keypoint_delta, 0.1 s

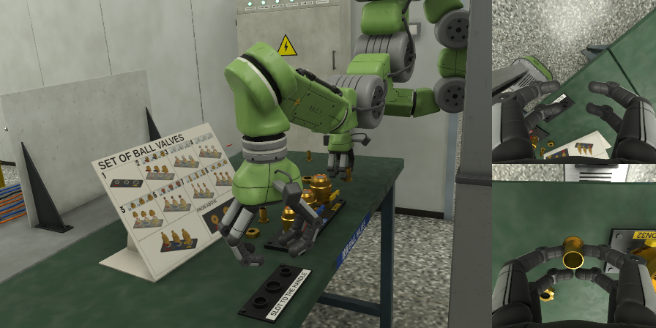R 262 479 1358, 0 100 0, -45 0 -89, 20, tips 18 -18 130, 18 17 131, -18 9 127, -18 -9 127. L 13 321 592, 0 100 0, -94 0 -33, 37, tips 19 27 130, 18 -26 131, -18 -26 130, -18 26 131. Base. Camera 532, -2 29 96, 100 8 0

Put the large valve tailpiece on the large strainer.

R477448476493501486506500513t500505497i500491496m500500499r500500499 L500500500500500500500500500t500499500i500500500m500500500r500500500 B500500500
